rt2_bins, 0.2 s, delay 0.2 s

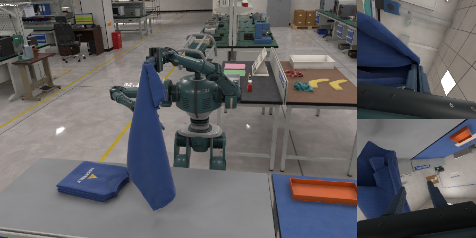R 407 -176 1132, 61 71 -34, -73 68 11, 50. L 618 -143 1556, 98 -18 3, -3 1 100, 2. Base. Camera 1876 243 1875, -89 -18 -41, -18 98 -4

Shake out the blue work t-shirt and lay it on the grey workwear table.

0 137 128 128 123 126 116 140 128 128 128 128 128 128 255 128 128 128
